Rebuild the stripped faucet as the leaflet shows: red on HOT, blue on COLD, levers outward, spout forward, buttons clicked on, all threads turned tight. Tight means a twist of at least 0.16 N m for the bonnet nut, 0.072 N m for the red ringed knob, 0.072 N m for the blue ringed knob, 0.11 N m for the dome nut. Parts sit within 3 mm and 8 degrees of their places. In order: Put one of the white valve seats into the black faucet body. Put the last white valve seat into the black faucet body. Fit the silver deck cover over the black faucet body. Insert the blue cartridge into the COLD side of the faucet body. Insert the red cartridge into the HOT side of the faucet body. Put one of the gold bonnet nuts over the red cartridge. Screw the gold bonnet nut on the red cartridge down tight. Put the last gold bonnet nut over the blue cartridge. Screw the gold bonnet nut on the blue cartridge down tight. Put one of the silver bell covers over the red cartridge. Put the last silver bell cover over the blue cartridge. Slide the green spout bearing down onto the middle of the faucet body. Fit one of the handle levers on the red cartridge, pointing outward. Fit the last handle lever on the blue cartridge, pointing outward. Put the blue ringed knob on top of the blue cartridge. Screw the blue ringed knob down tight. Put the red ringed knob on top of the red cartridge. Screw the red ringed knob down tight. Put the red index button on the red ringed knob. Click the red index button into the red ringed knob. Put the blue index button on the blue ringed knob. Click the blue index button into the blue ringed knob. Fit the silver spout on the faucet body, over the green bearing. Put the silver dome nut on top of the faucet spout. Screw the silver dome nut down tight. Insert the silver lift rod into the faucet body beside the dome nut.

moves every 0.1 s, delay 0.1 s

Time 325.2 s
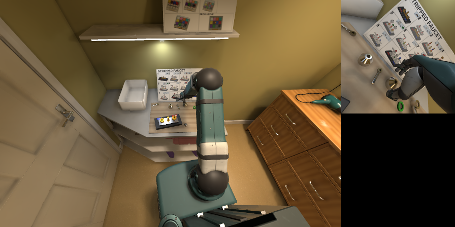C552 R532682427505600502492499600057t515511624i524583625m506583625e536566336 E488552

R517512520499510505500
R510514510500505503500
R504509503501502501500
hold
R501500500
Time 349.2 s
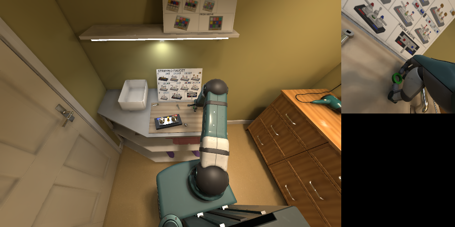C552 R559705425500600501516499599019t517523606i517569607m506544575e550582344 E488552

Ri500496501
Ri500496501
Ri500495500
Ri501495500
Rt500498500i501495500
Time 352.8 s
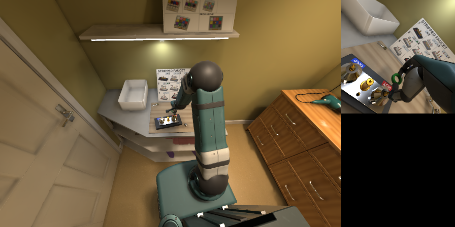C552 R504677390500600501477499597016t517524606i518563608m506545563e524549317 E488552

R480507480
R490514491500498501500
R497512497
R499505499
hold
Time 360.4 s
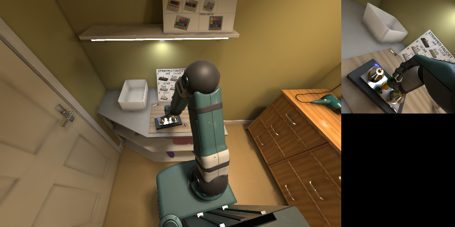C552 R496677382499600503470497595014t515532624i524561626m506561626e522548315 E488552

R500510500
R500511499
R500513499
R500514498t501500500m501502501
hold
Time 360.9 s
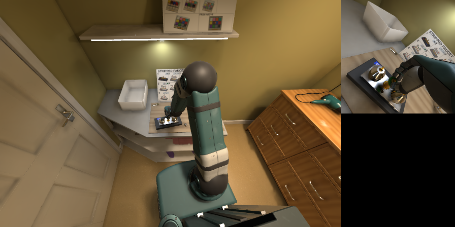C552 R496680383499600504470496595014t514532624i524561625m506560624e521550317 E488552

Rt502500500i500501500
Rm501503502
hold
R499509499t502500500m500503502
R499512499
R499516499t503500500
R499517499t502501500
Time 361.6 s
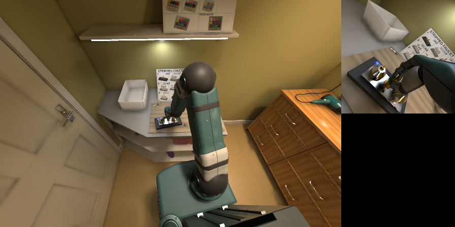C552 R496682383499600504470496595014t514532624i524561625m506560624e520551319 E488552

R499517498t502506499i500498499m500499500
Rt502511497i499495498m500497499
Rt502516495i499493498m500494498
Rt503516495i499493498
Rt503517495i499492498
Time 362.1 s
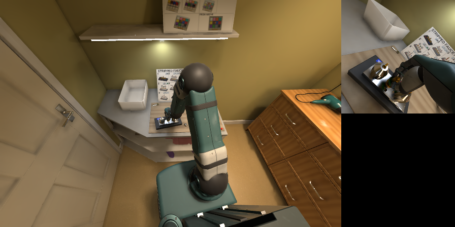C552 R496685382499600504470496595011t514534623i524560624m506559623e520553321 E488552

R500509499t503516495
R500512499t503515495i499493498
R499516499499500500500t503513496i499494498m499496499
R499518499t503511497i499495499m499497500
R499518499t503510497i499496499
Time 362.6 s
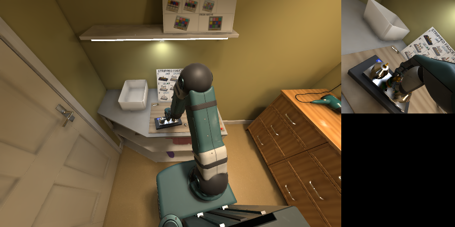C552 R496685383499600505470495595010t514534623i524560625m506559623e519553322 E488552

R499515499
Rt503509498m500498500
hold
hold
R500514499
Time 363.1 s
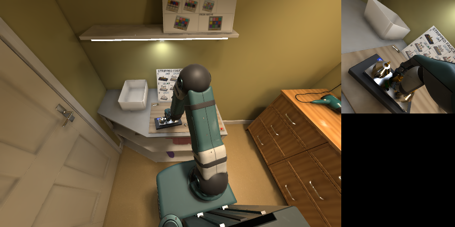C552 R496687383499600505470495595010t513534623i524560625m506558623e519554323 E488552

R500515499
R500516499
R500517499
hold
Rt503511497
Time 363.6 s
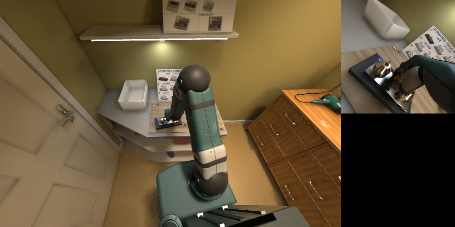C552 R496688383499600505470495595010t513534623i524560625m506559623e519555324 E488552

Ri499495498m500497500
Rt503512497
Ri499494498
Rt503514496i498493498m500495499
Rt503515495
hold
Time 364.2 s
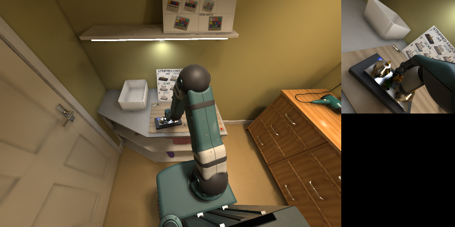C552 R496688383499600505470495595010t513535623i524561625m506559623e519555324 E488552

R499515500t502511497i499494498m500496499
R499508500t501504499i500498499m500499500
R500498500t500499500i500501500m500501500
R500484500499500500500t500497500i500503500m500503500
R499471501499500500500
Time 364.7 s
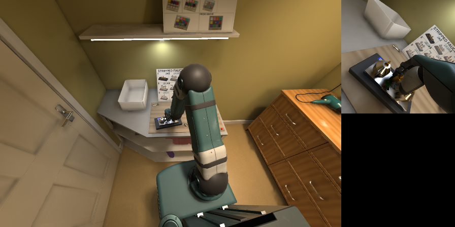C552 R497685381499600503470497595014t513533623i524562625m505561623e520553320 E488552

R500470500499500500500m500501500
R500479500499500500500i500501500
R500489500t501498501i500501500m500502501
Rt501497501i500502500m501503501
R500500500t501497501m501503502
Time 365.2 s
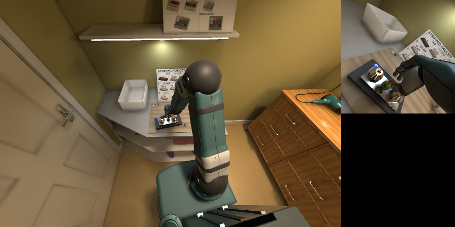C552 R497676382499600502470498595018t514531623i524564625m506563623e522547313 E488552

Rt501498501
Rm500501501
hold
R501499504500501500500t501505500i500497500m500495500
R503498510
R507500519499503500500t500505500i500497501m500495500
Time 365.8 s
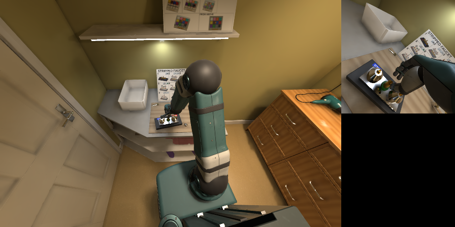C552 R497675384499600502471498596016t515532624i524563625m506562625e522547314 E488552

R512504530499504500500t500504500i500497500m500495500
R516507538500505500500t500504500i500496500m500495500
R519508541500506500500t500504500i500495500m500495500
R522509541500506500500t500504500i500496500m500495500
R523510540500506500500t500504500i500495500m500495500
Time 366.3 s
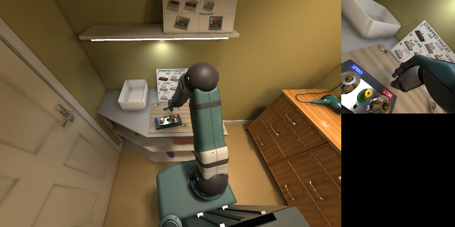C552 R504678400500600500479500598005t515537624i524559625m506555625e524553322 E488552

R523512538500506500500t500505500i500495500m500496500
R522514534500505500500t500505500i500495500
R518515525500504500500t500502500i500499500
R511514513t501515494i498493497m499493496
R505511504t504533483i496485493m498484491
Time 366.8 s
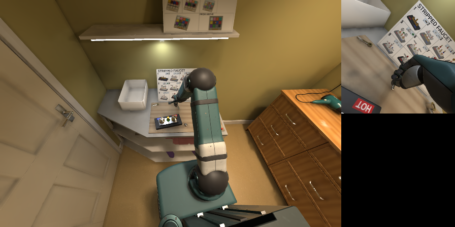C552 R514685417500600499488501599000t516542625i524553625m506551626e528563333 E488552

Rt505538477i495481491m498481488
Rt504529484i496485493m498486491
Rt502519489i497489495m499491494
Rt501511494i498493497m499495497
R500500501t499503497i500497498m498498499
Rt498497500i500501500m499502501
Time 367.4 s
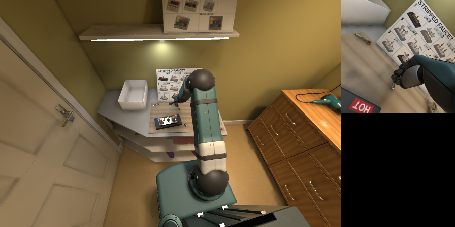C552 R515687417500600500488500599000t516548622i524552625m506548624e529566334 E488552

R500500500t499497500
Ri500500501m500502501
R500505500
R501514500
R501523501
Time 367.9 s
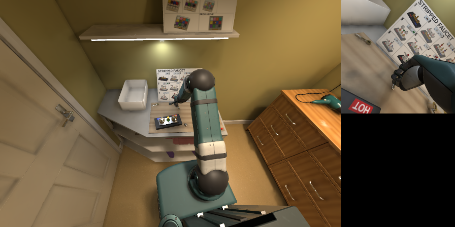C552 R515688417500600500488500599000t516544622i525554626m505549625e528567336 E488552

R501528501
R504526501500501500500i499499499
R509518501
R515510503501503500500
R519504506501504500500
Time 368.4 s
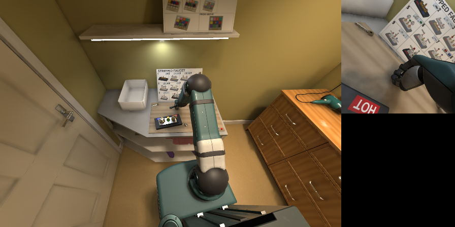C552 R518700418500600500490500599000t516544622i524553625m505549625e530575341 E488552

R521501509500504500500i500498500
R520501512500504500500
R519501515500503500500
R517501517500503500500m500500501
R516500518500503500500t499501500
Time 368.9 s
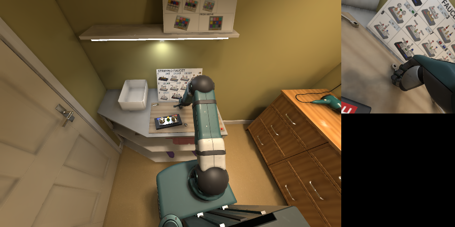C552 R526700423500600501496499600000t516543622i524552625m505549625e534577342 E488552

R516499516
R508493512500501500500m501500500
R494486507500499500500
R482481507500497500500i499499499
R475480510500496500500
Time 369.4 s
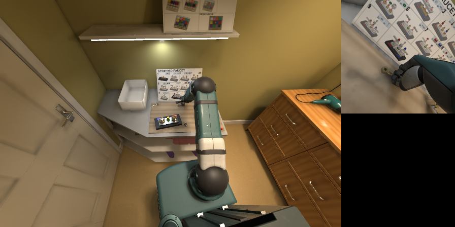C552 R530698430500600500499500600000t516543623i525552626m506549625e535579343 E488552

R475483511500496500500
R479488508500496500500
R487492505
R494496502
R498499501
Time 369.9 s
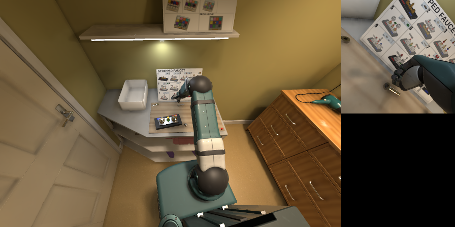C552 R520690434500600500492500600000t516543623i524553625m506549625e531577342 E488552

hold
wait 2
Rt499499500i499500500m500502500
Rt499490501i501507501m500511501
Rt498481501i502515500m500519501
Rt499480501i500516500m500519500
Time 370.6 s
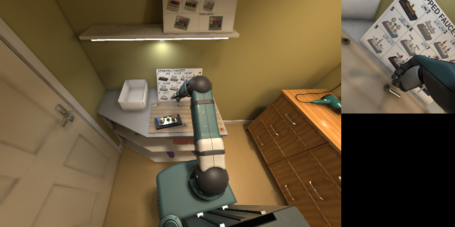C552 R520690434500600500492500600003t515539623i524556626m506556626e531577342 E488552

Ri499512500
hold
hold
hold
Rt501501501m501500500
hold
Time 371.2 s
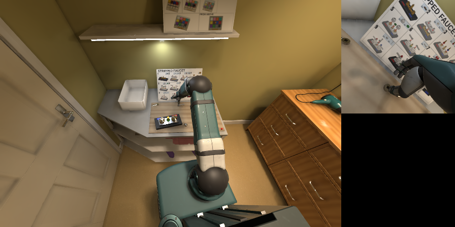C552 R520690434500600500492500600035t514522624i524571626m506571626e531577342 E488552

hold
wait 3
R501504499
R502510497501500500500
R502517495
R502521494501500500500
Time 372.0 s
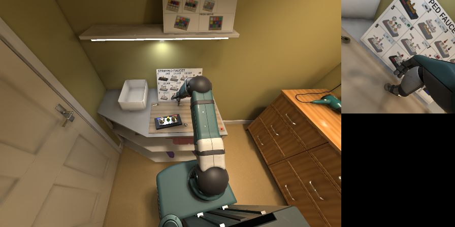C552 R520692434500600501492500600033t515523625i524571626m507571626e531578342 E488552

R502521495
R502517497
R501511499
hold
hold
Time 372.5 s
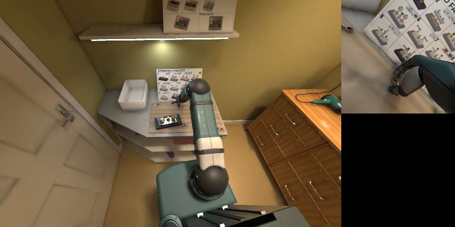C552 R521700432500600501492499600034t515523625i524571626m507571626e531582345 E488552

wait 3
R500502499
R500501499
Rt500499500
R500501500
Rt500499500
Rt500499500
hold
Rt500499500
hold
hold
Rt500505500i500494500m500494500
hold
Ri500493500m500494500
Rt500505500i500494500m500494500
